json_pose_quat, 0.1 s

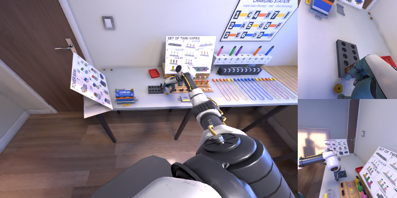R 516 -516 40, 0 0 -100, 86 51 0, 19, tips 15 23 124, 15 70 125, 6 43 74, -10 40 66, -21 39 60. Base. Head -32 47. Camera 76 -48 646, 55 -36 -75, -53 -85 2
{"arm": {"position": [0.516, -0.516, 0.040], "rotation": [0.000, -0.494, -0.870, -0.001], "gripper": 0.019, "thumb": [0.015, 0.023, 0.124], "index": [0.015, 0.070, 0.125], "middle": [0.006, 0.043, 0.074], "ring": [-0.010, 0.040, 0.066], "little": [-0.021, 0.039, 0.060]}, "base": [0.000, 0.000, 0.000], "head": [-0.560, 0.820]}

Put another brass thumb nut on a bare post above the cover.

{"arm": {"position": [0.516, -0.514, 0.025], "ring": [-0.010, 0.040, 0.065]}, "head": [-0.559, 0.821]}
